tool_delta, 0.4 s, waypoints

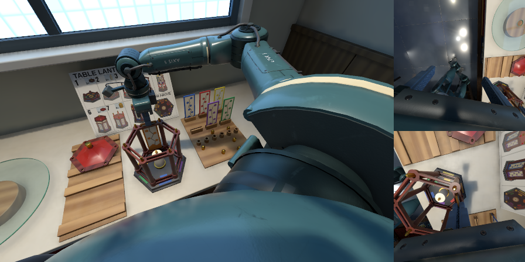R -175 392 403, -1 100 0, -37 0 93, 3. L -421 173 -153, 1 100 0, -6 0 100, 110. Base. Head -49 48. Camera 1372, 0 74 67, 100 0 0

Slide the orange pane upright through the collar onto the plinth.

R500500501500500500497 B500500500 E500500
